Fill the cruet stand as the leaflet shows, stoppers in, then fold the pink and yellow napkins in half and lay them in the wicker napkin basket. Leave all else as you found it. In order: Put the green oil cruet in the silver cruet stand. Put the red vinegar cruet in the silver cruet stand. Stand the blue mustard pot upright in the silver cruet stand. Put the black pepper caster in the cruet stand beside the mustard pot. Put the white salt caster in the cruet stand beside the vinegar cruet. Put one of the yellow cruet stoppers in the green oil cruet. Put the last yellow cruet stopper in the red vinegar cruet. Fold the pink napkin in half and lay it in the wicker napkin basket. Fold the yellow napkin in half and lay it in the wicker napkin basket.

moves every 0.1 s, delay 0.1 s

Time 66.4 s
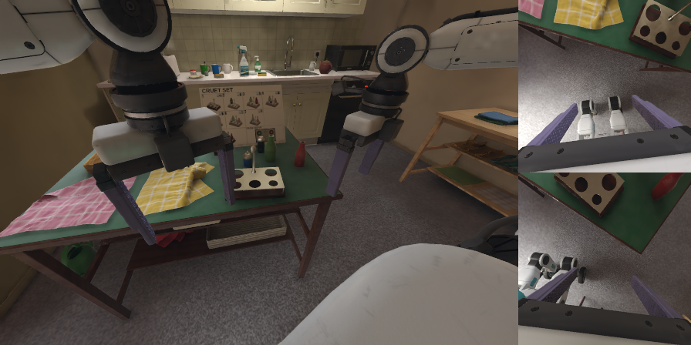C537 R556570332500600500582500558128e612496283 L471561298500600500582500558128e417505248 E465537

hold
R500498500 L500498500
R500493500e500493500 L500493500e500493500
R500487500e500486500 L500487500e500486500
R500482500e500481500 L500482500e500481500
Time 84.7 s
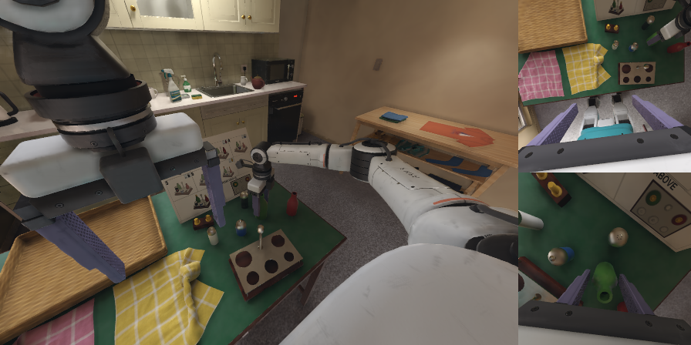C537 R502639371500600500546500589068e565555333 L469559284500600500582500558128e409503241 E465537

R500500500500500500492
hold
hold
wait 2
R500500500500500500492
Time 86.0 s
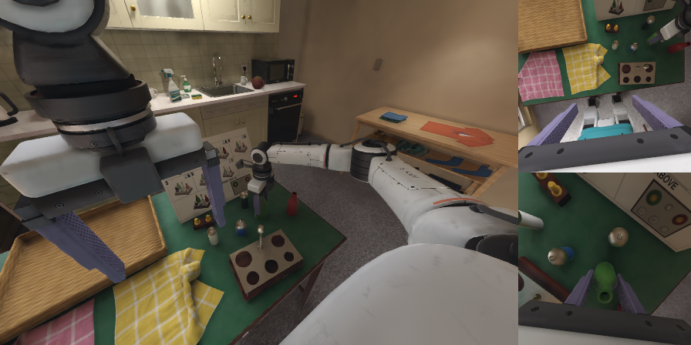C537 R502639371500600500546500589052e565555333 L469559284500600500581500558128e409503241 E465537

R500484501
R499469500
R500456499
R499447499
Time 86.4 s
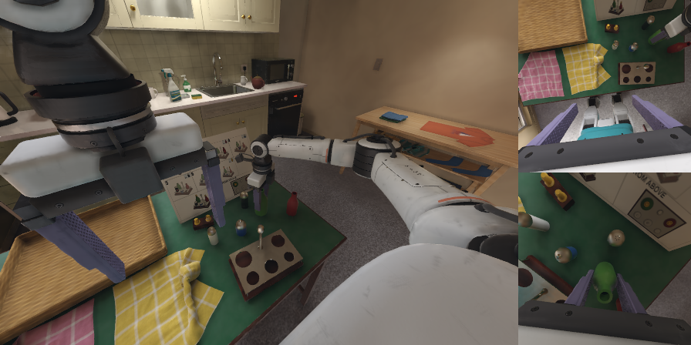C537 R502627371500600500546500589052e567550334 L469559284500600500581500558128e409503241 E465537

R495448495
R483464482e493485503
R471483470e484492504
R465499462e481501503
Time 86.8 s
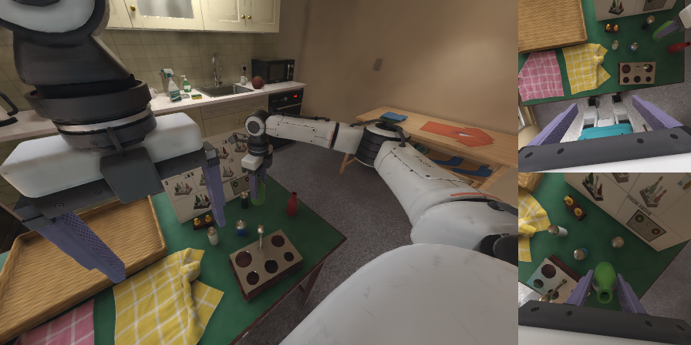C537 R495612364500600500546500589052e565544335 L469559284500600500581500558128e409503241 E465537

R467507458e482506502
R474511454e486507501
R483512450e492507500
R495512448e501508499
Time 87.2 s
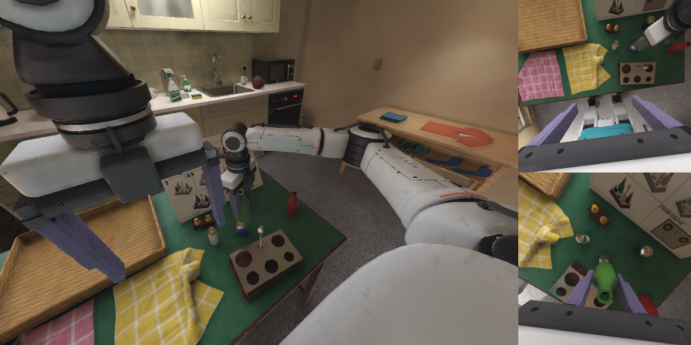C537 R484616344500600501546499589052e559547335 L469559284500600500582500558128e409503241 E465537

R504511447e505506499
R509511451
R510511457
R507511470
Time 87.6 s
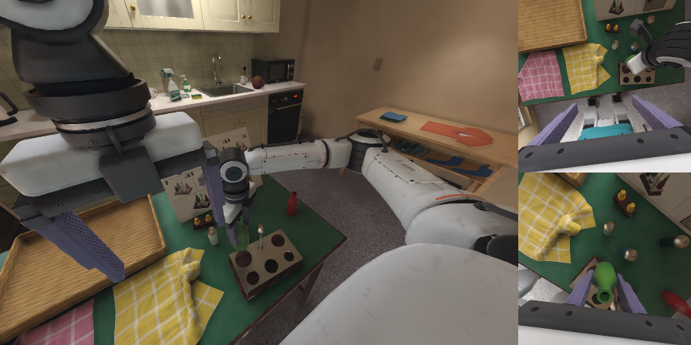C537 R487621323500600501546499589052e561550335 L469558284500600500582500558128e409503241 E465537

R504509484
R501505494
R500501499
hold
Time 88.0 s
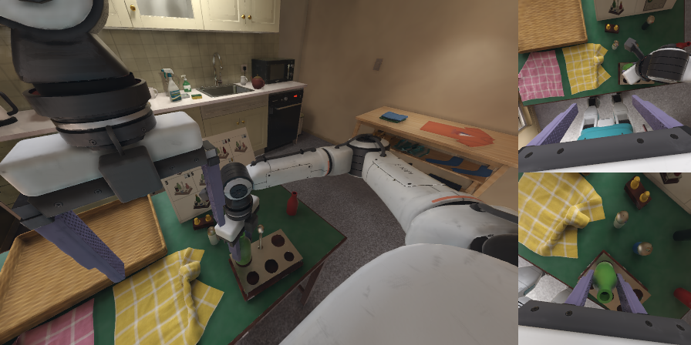C537 R488624318500600500546500589052e561552335 L469558284500600500581500558128e409503241 E465537

hold
R500502500
R501506500
R501507500
R500507500
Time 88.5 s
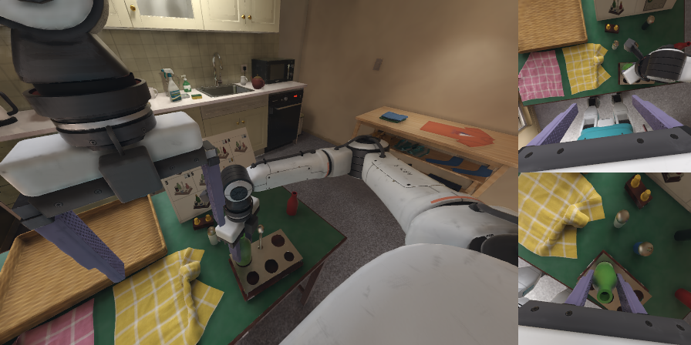C537 R488627318500600500546500589052e561553334 L469559284500600500582500558128e409503241 E465537

R500508500
R500509500
R500512500
R500513500
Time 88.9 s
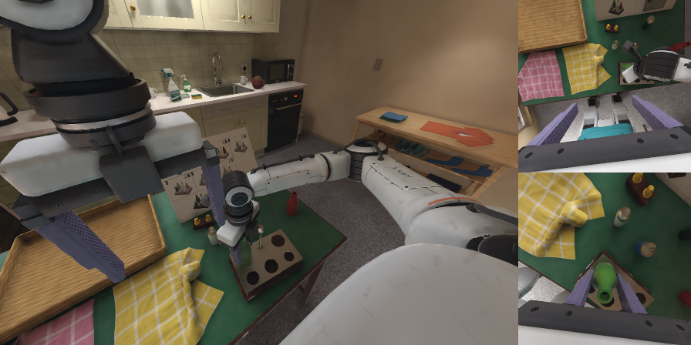C537 R488631318500600500546500589052e561555334 L469559284500600500582500558128e409503241 E465537

R500511500
R500506500
R500503499
hold
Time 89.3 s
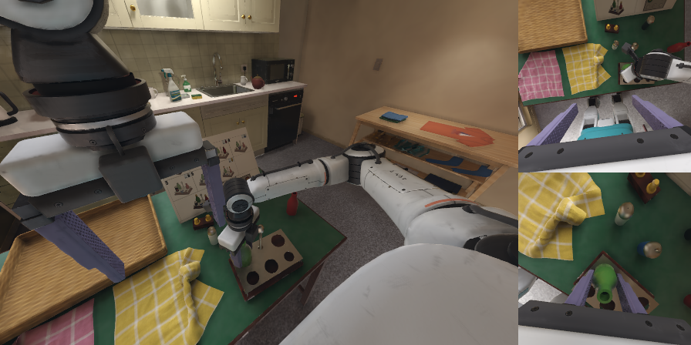C537 R488635318500600500546500589052e561557334 L469559284500600500582500558128e409503241 E465537

hold
R500501500500500500510
R500501500500500500509
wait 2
R500500500
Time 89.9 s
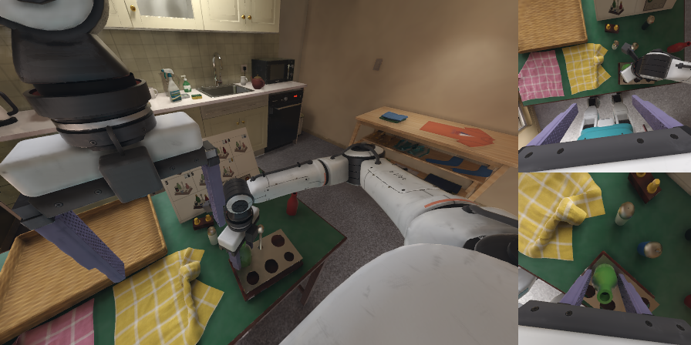C537 R488635318500600500546500589061e561557334 L469559284500600500582500558128e409503241 E465537

hold
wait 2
R500494500
R500486500
R500474500
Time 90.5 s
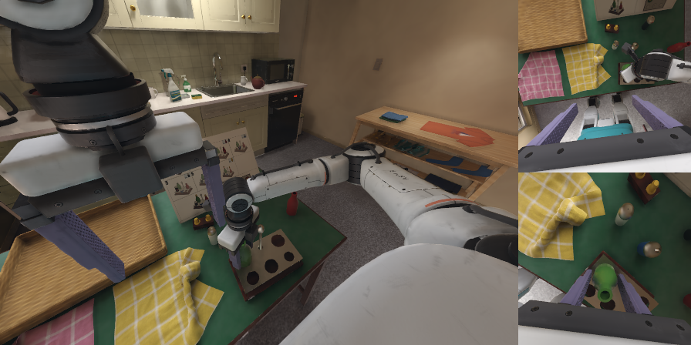C537 R488632318500600500546500589061e561556334 L469559284500600500582500558128e409503241 E465537

R500463501e500482503
R501455503e502476504
R502454507500500500509
R504465522
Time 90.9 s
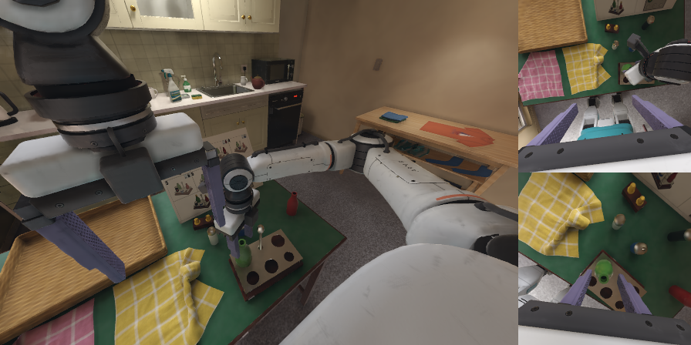C537 R488614320500600500546500589061e562547335 L469558284500600500581500558128e409503241 E465537

R507480538
R510493548
R514500549
R522503546
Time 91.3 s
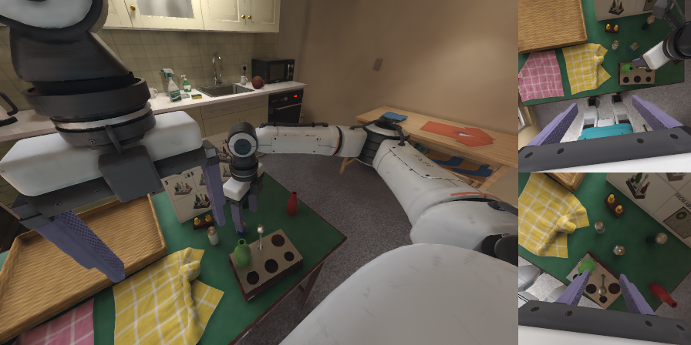C537 R492609339500600499546501589070e568544334 L469558284500600500582500558128e409503241 E465537

R530503541
R538503533
R543504526e533495489
R545505524
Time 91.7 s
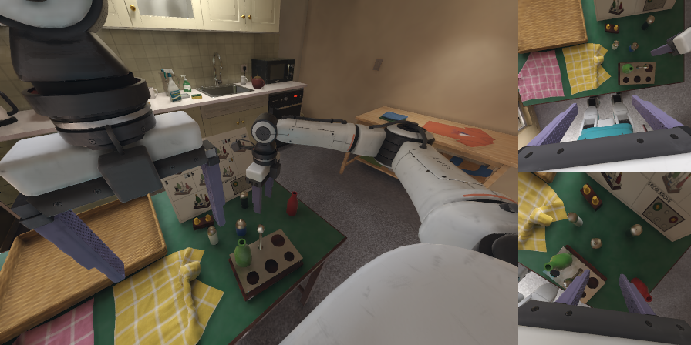C537 R508610354500600499546501589070e580544331 L469558284500600500582500558128e409503241 E465537

R545507525
R542511528
R538513531
R532515531
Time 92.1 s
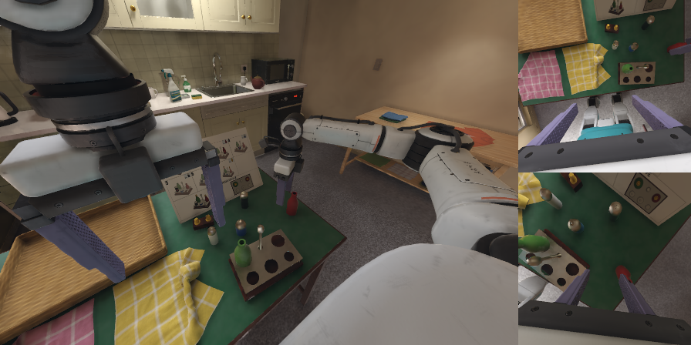C537 R527615366499600500546501589070e591544326 L469559284500600500581500558128e409503241 E465537

R526514528
R518510521
R511506513
R505503506
